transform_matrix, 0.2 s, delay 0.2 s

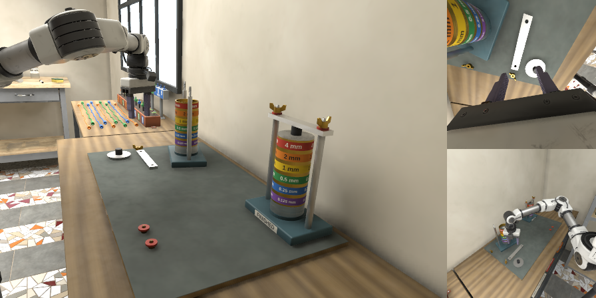R 646 186 1035, 1 0 -100, -71 -70 0, 58. Base. Camera 698 -916 1264, 21 93 -30, 98 -20 5
matrix: 0.702 -0.712 0.006 0.646 -0.712 -0.702 -0.003 0.186 0.006 -0.002 -1.000 1.035; gripper: 0.058
base: 0.000 0.000 0.000

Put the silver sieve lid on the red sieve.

matrix: 0.702 -0.712 0.004 0.587 -0.712 -0.702 0.001 0.200 0.002 -0.003 -1.000 0.958; gripper: 0.042
